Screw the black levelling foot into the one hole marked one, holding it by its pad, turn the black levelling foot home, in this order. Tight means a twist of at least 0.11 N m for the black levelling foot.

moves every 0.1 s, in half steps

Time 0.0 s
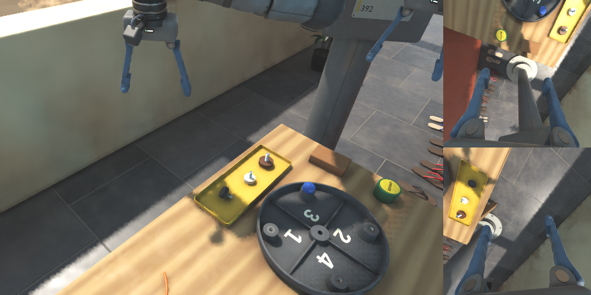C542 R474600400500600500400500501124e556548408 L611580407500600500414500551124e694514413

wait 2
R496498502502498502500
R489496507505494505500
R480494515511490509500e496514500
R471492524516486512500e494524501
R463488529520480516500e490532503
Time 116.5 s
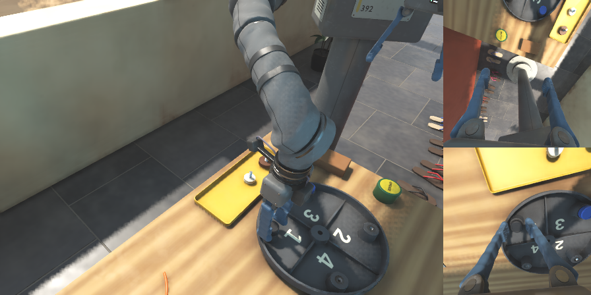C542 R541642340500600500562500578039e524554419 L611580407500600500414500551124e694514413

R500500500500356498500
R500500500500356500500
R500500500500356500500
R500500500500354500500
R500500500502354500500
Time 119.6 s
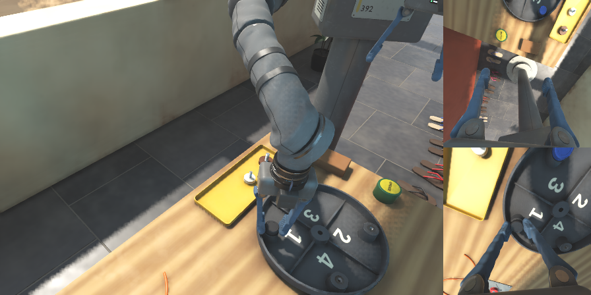C542 R540642340500600500598500482028e524555419 L611580407500600500414500551124e694514413

R500500502500648500500
R502500502500648500500
R502500502502648500500
R502500502502648500500
R502500502500648500500
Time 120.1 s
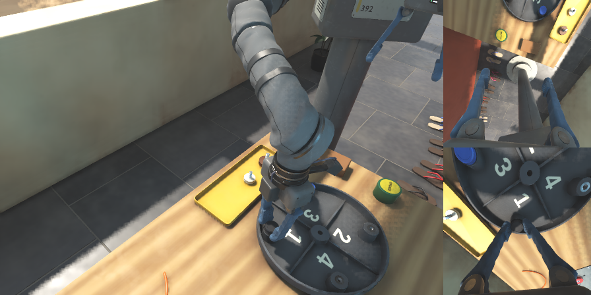C542 R540642340500600500534500406028e523557420 L611580407500600500414500551124e694514413

R502500502500648500500
R502500502500648500500
R502500500500650500500
R502500500500648500500
R502500500500648500500
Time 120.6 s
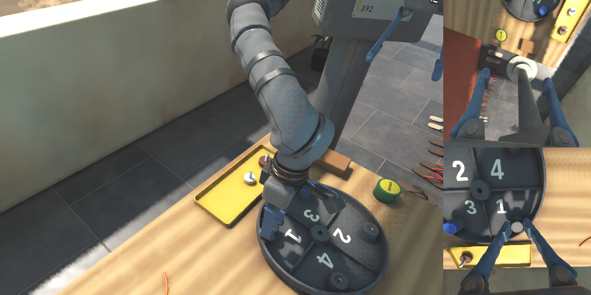C542 R540642340500600500436500423028e523559420 L611580407500600500414500551124e694514413

R502500500500648500500e502504500
R502500500500642500500
R502500500500602500500
R502500500500558500500
hold
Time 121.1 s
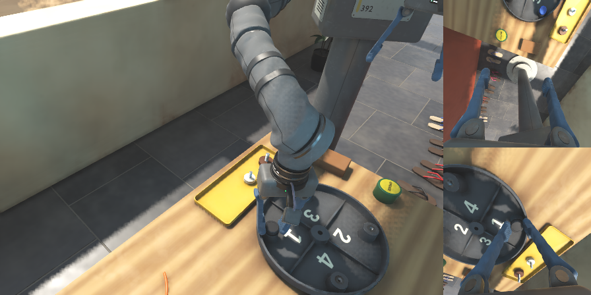C542 R540642340500600500400500497028e523560420 L611580407500600500414500551124e694514413

hold
hold
hold
R500500500500496500511
R500498500500492500500
R500498500500474500500
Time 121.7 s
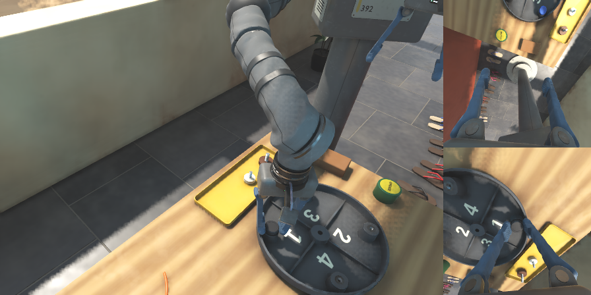C542 R540642340500600500400500499028e523560420 L611580407500600500414500551124e694514413

R500498500500450500500
R502498500500416500500
R500500500500386500500
R500502500500368500500
R500500500500358500500
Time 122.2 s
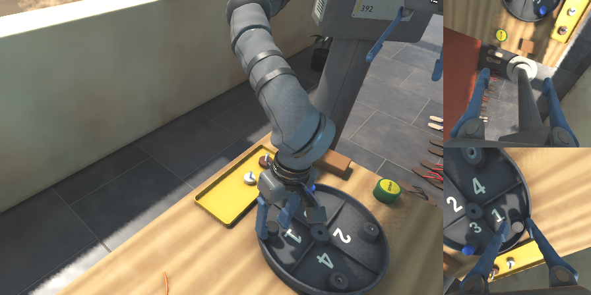C542 R541642340500600500417500444039e523559420 L611580407500600500414500551124e694514413

R500500500500356500500
R500500500500356500500
R500500500500356500500
R500500500500356500500
R500500498500356500500
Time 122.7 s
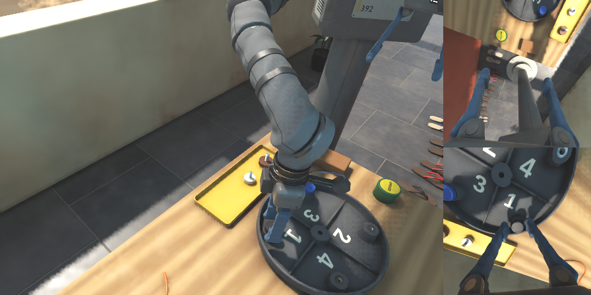C542 R541642340500600500503500400039e523557420 L611580407500600500414500551124e694514413

R500500500500356500500
R500500500500356500500
R498500500500354500500
R498500500500354500500
R500500500500356500500
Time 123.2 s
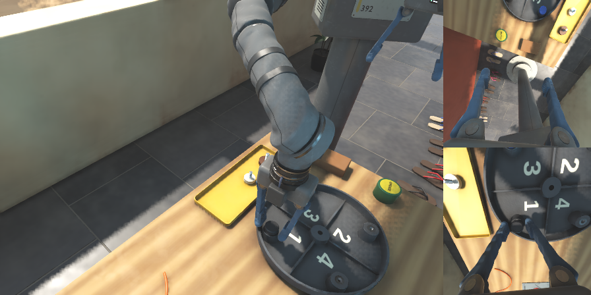C542 R540642340500600500587500450039e523555419 L611580407500600500414500551124e694514413

R500500500500356500500
R500500500500356500500
R500500500500356500500
R500500500500356500500
R500500500500356500500
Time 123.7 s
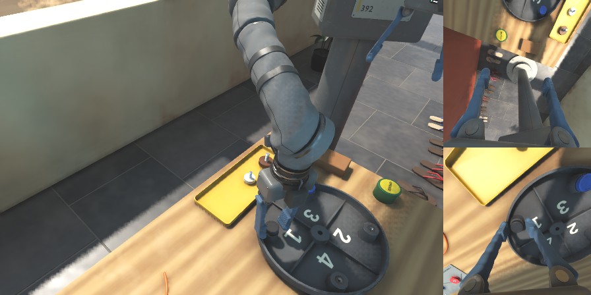C542 R541642340500600500588500547039e524554419 L611580407500600500414500551124e694514413

R500500500500354500500
R500500500500354500500
R500500500500356500500
R500500500502356500500
R500500500502356500500
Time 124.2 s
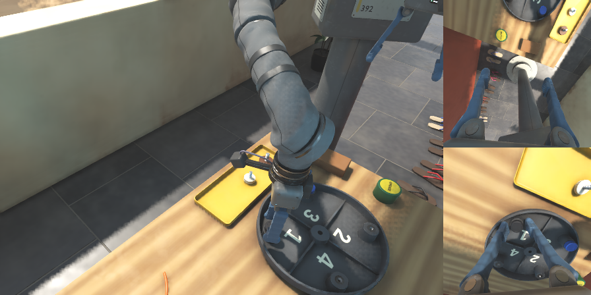C542 R540642340500600500506500600039e524553419 L611580407500600500414500551124e694514413

R500500500502356500500
R500500500500356500500
R500500500500356500500
R500500500500362498500
R500500500500400500500
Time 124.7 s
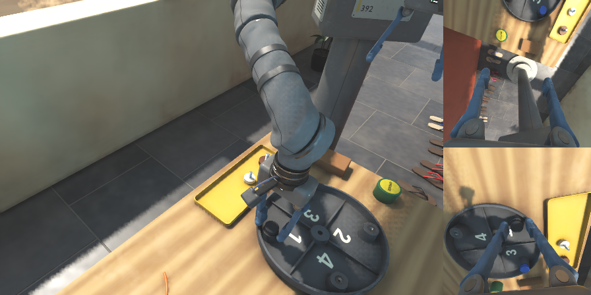C542 R540642340500600500419500558039e524552419 L611580407500600500414500551124e694514413

R500500500500444500500
hold
hold
hold
hold
R500500500500508500484
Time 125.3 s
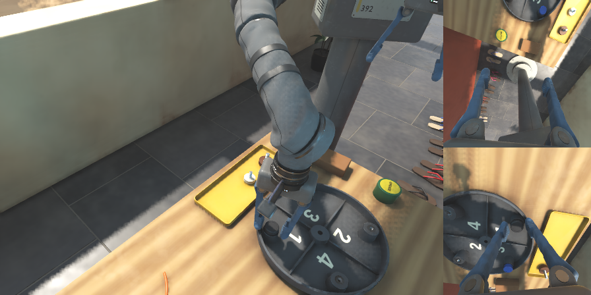C542 R540642340500600500407500537039e525552419 L611580407500600500414500551124e694514413

R500500500500522500500
R500500500500560500500
R500500500500600500500
R500500500500630500500
R500500500500642500500
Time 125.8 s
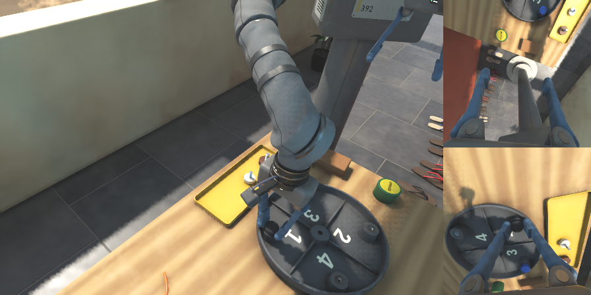C542 R541642340500600500433500574028e525552419 L611580407500600500414500551124e694514413

R500500500500646500500
R500500500500648500500
R500500500500648500500
R500500500500650500500
R500500500500648500500
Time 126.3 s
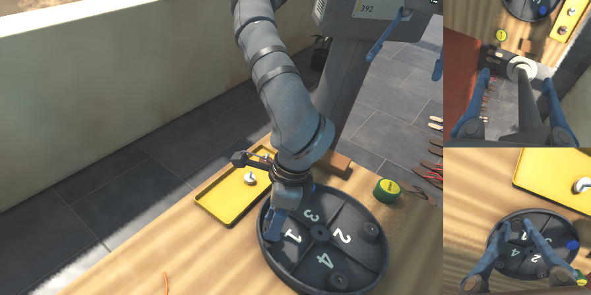C542 R541642340500600500529500596028e524553419 L611580407500600500414500551124e694514413

R500500500500648500500
R500500502500648500500
R500500502500648500500
R500500502500648500500
R500500502500648500500
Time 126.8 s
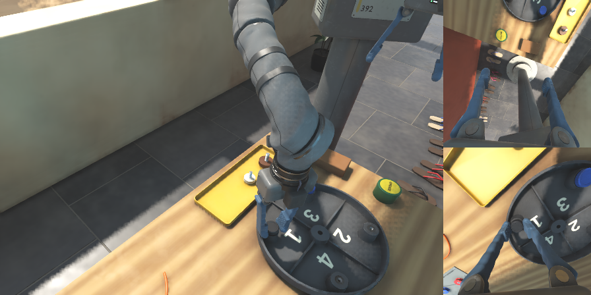C542 R540642340500600500597500523028e524555419 L611580407500600500414500551124e694514413

R500500502500648500500
R500500502502650500500
R500500502502650500500
R502500502502648500500
R502500502500648500500
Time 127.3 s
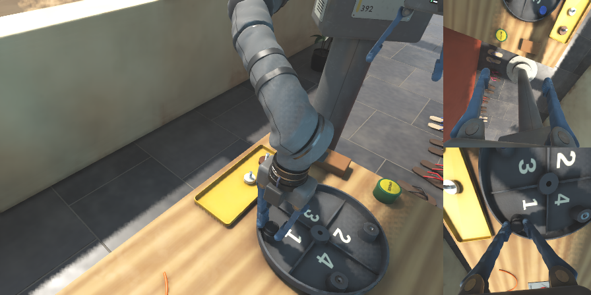C542 R540642340500600500561500421028e523557420 L611580407500600500414500551124e694514413

R502500502500648500500
R502500502500648500500
R502500502502648500500
R502500502502648500500
R502500500500648500500
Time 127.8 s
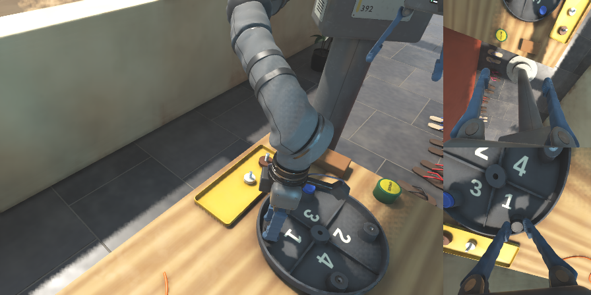C542 R540642340500600500472500404028e523558420 L611580407500600500414500551124e694514413

R502500500500648500500
R502500500500648500500
R502500500500648500500
R502500500500640500500
R502500500500602500500
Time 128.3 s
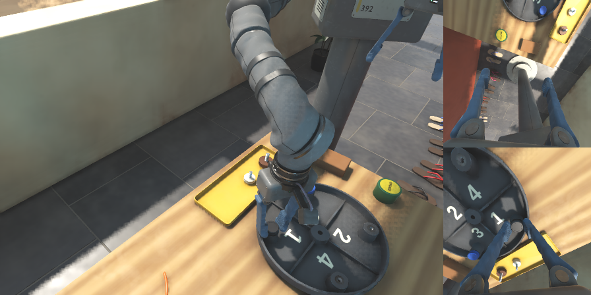C542 R540642341500600500403500474028e523560420 L611580407500600500414500551124e694514413

R502500500500558500500
hold
hold
hold
hold
R500500500500498500510
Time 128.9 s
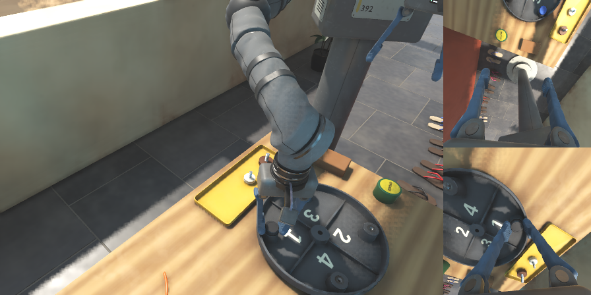C542 R540642341500600500400500500028e523561420 L611580407500600500414500551124e694514413

R500500500500492500500
R500500500500474500500
R500500500500452500500
R500500500500418500500
R500500500500390500500
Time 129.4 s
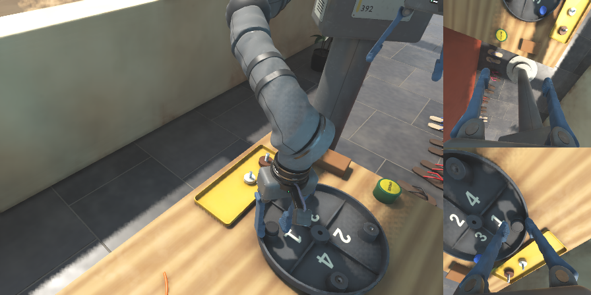C542 R541642341500600500405500470038e523560420 L611580407500600500414500551124e694514413

R500498500500370500500
R500498500500362500500
R500498498500360500500
R500500498500360500500
R500502500502360500500
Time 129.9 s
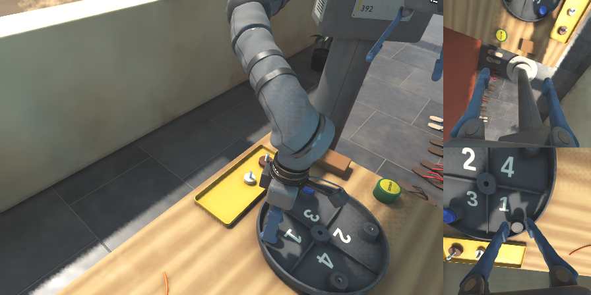C542 R541642340500600500470500404038e523558420 L611580407500600500414500551124e694514413

R500500500502358500500
R500500500500358500500
R500498500500358500500
R498500500500360500500
R498500500500360500500
